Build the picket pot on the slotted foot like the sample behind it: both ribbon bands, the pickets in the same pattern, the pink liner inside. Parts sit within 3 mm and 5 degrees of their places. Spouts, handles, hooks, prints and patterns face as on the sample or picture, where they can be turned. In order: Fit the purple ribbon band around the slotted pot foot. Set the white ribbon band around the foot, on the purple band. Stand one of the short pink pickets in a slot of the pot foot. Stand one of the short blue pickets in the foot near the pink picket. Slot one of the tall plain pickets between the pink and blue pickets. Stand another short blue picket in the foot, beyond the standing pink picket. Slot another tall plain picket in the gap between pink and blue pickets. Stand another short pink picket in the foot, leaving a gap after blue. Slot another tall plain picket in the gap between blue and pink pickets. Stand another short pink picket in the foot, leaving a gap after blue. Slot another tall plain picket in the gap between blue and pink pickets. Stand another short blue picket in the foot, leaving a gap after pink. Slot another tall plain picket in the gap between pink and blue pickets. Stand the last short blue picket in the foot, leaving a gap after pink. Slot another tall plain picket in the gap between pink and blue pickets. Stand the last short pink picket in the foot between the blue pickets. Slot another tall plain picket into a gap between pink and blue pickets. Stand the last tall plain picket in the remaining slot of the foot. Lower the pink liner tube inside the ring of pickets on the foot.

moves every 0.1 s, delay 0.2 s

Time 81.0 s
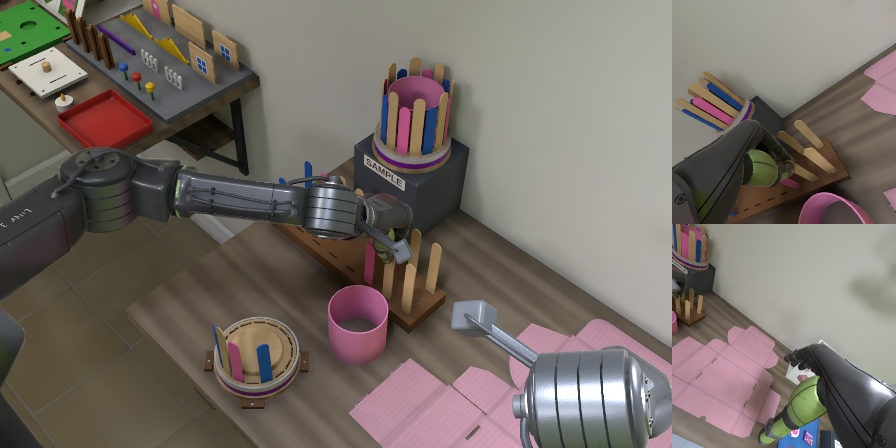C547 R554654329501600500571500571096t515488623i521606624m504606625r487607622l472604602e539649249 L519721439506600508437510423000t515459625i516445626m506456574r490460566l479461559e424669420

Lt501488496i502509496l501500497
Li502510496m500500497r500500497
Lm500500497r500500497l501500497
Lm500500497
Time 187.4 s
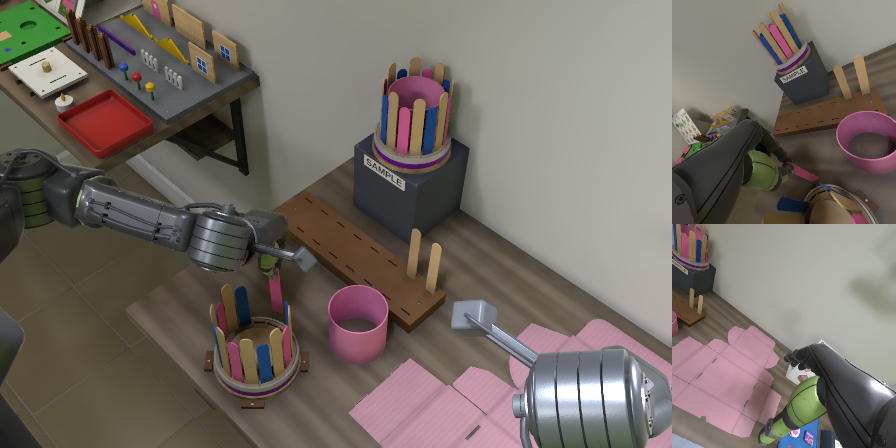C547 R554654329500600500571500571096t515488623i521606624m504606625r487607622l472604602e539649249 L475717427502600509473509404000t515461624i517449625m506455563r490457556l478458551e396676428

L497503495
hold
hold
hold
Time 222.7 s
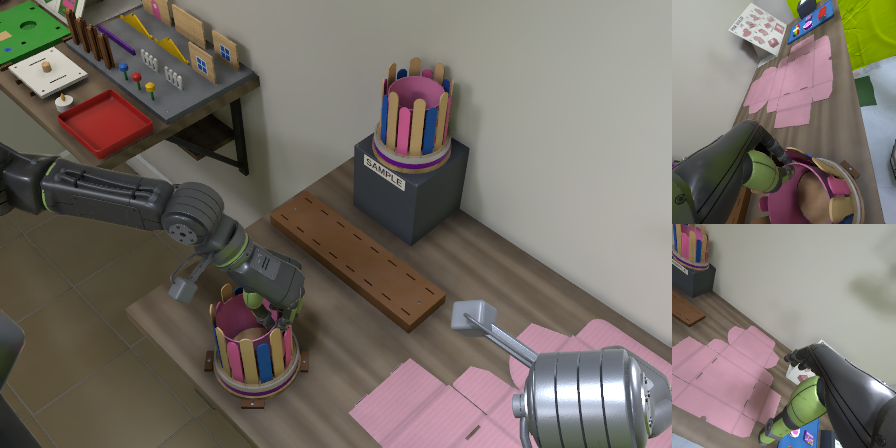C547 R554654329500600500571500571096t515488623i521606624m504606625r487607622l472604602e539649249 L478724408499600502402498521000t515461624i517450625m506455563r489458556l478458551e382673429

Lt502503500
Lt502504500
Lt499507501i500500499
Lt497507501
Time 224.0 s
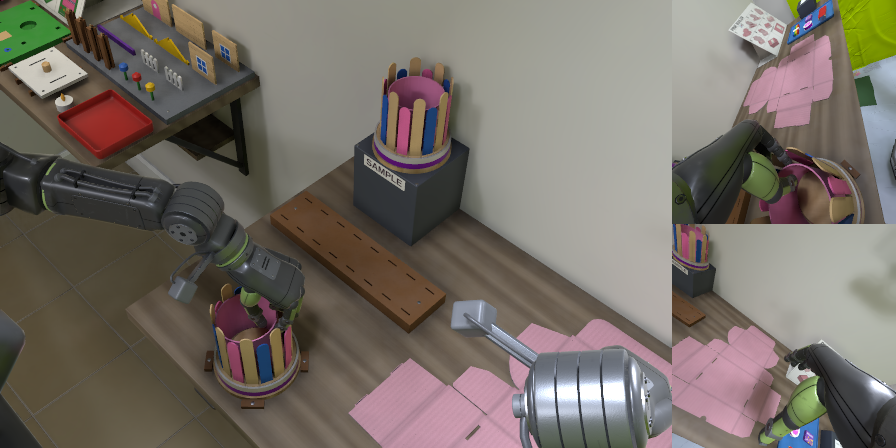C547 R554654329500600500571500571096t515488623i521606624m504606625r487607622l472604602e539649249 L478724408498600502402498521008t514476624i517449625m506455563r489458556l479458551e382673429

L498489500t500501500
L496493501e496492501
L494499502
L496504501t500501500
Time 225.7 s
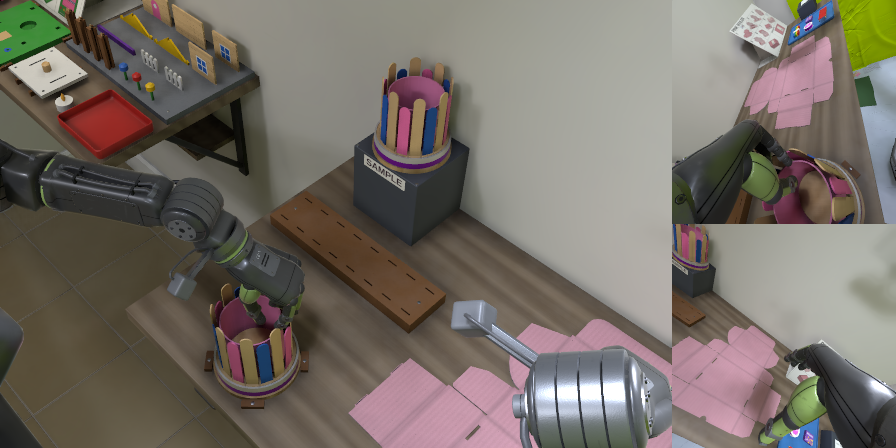C547 R554654329500600500571500571096t515488623i521606624m504606625r487607622l472604602e539649249 L477721408498600502402498521010t514477624i517449625m506455563r489458556l479458551e381670430

L499473500
L499476500
L499485499
hold
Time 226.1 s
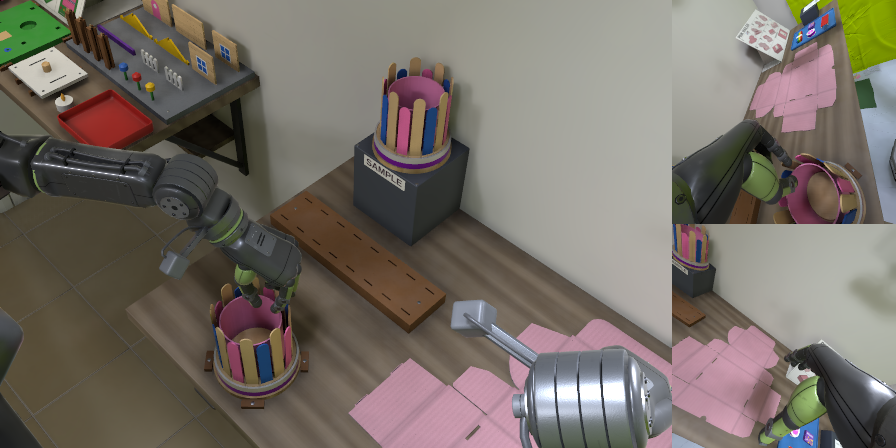C547 R554654329500600500571500571096t515488623i521606624m504606625r487607622l472604602e539649249 L477709408499600502402498521010t514477624i517449625m506455563r489458556l479458551e381666430

hold
hold
L505497507t502502500i498478500m500501511r501502510l501502509
L511493515t501514500i498471501
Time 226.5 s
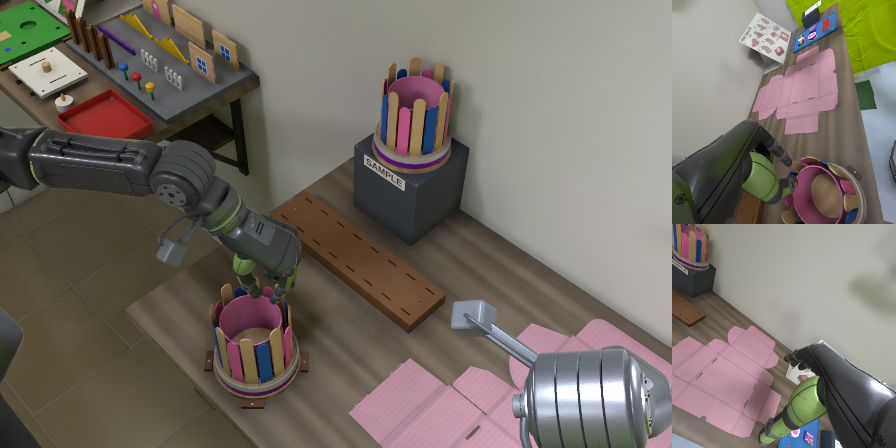C547 R554654329500600500571500571096t515488623i521606624m504606625r487607622l472604602e539649249 L477707408499600502402498521010t514477624i517449625m506455563r489458556l479458551e381665431

L514489519500500499500t501526500i498459500
L515489520499500499500t501528500i500465499l500500502
L515488522t501520499m500500501
L516488522t500512498i500487498
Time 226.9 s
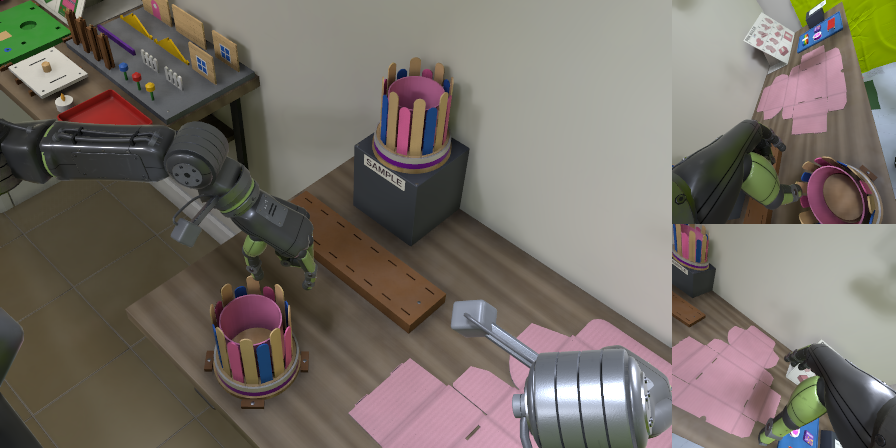C547 R554654329500600500571500571096t515488623i521606624m504606625r487607622l472604602e539649249 L483703415499600501402499521054t515500625i515407626m506456574r491460566l479460560e386664431

L516488521500500499500e516493500
L515489520499500499500e515492500
L511491517
L508493512
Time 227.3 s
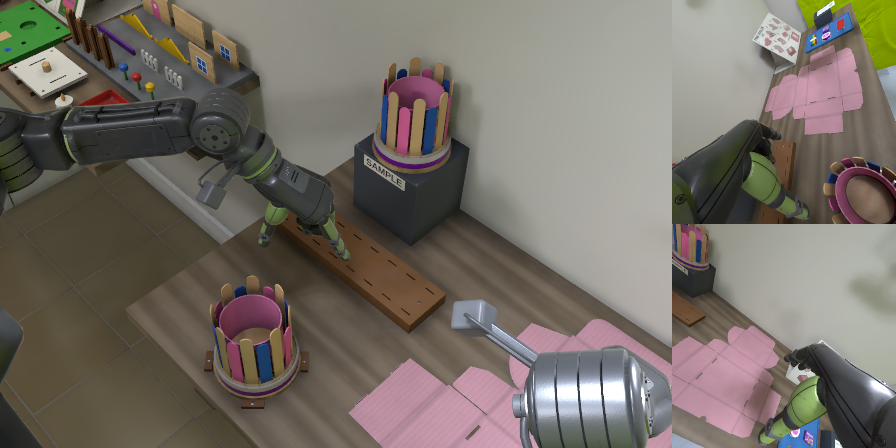C547 R554654329500600500571500571096t515488623i521606624m504606625r487607622l472604602e539649249 L490697425500600500402500521071t515512623i515396624m506456574r491460566l479460560e393661431

L504496505
hold
L499502500
hold
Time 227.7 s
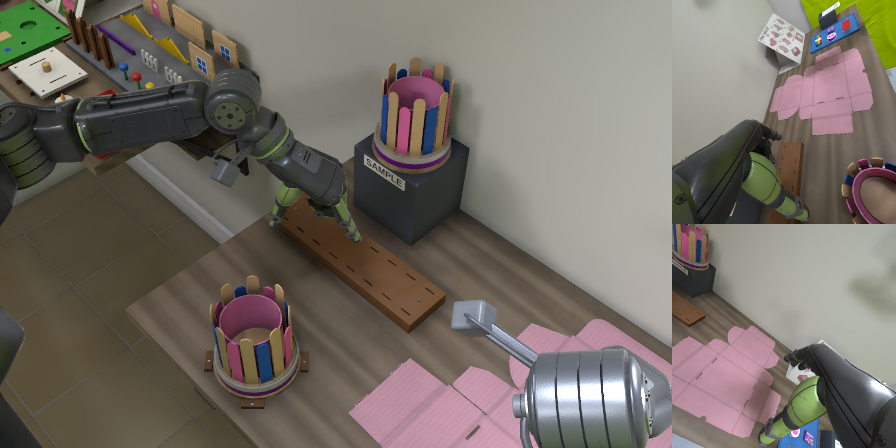C547 R554654329500600500571500571096t515488623i521606624m504606625r487607622l472604602e539649249 L492696428500600500402500521071t515512623i515396624m506456574r491460566l479460560e395660431

hold
hold
hold
hold
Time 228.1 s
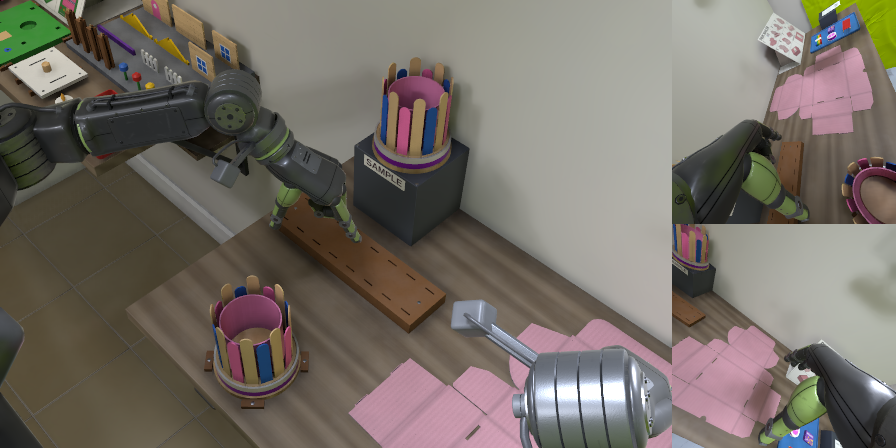C547 R554654329500600500571500571096t515488623i521606624m504606625r487607622l472604602e539649249 L492696428500600500402500521071t515512623i515396624m506456574r491460566l479460560e395661431

hold
hold
hold
hold
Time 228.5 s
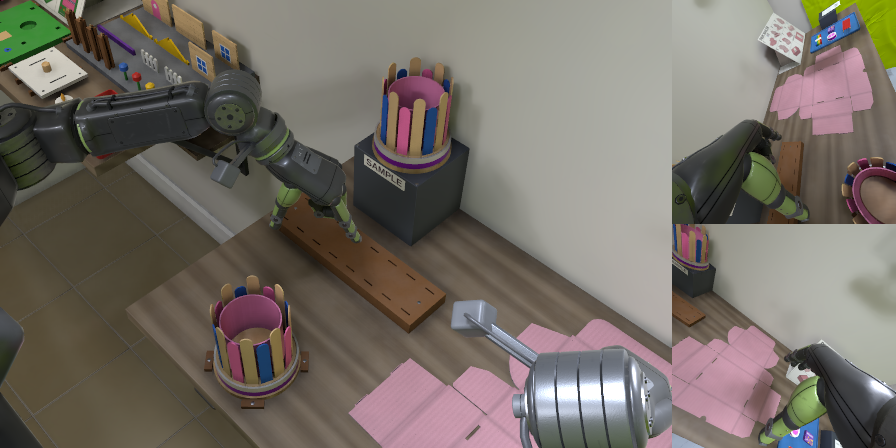C547 R554654329500600500571500571096t515488623i521606624m504606625r487607622l472604602e539649249 L492696428500600500402500521071t515512623i515396624m506456574r491460566l479460560e395661431

hold
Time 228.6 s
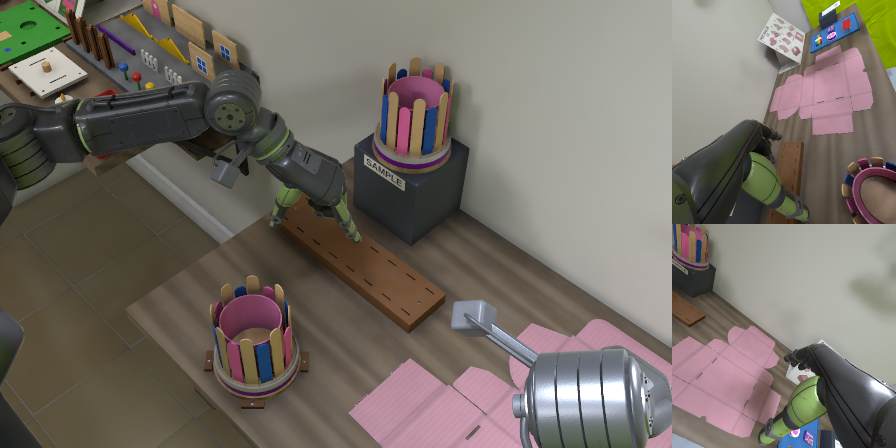C547 R554654329500600500571500571096t515488623i521606624m504606625r487607622l472604602e539649249 L492696428500600500402500521071t515512623i515396624m506456574r491460566l479460560e395661431

hold
hold
hold
hold
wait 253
done
